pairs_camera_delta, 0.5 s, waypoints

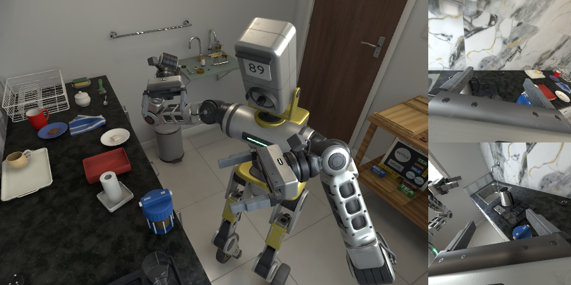R -159 -100 811, 1 86 -51, -99 8 12, 110. L 31 82 526, -97 25 0, -16 -61 77, 110. Base. Camera 872, -1 -77 -64

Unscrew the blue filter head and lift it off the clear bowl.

R: position x=+0 y=+0 z=+0 | L: position x=+0 y=+0 z=+0 | base forward=+0 left=+0 turn_left=-17.5
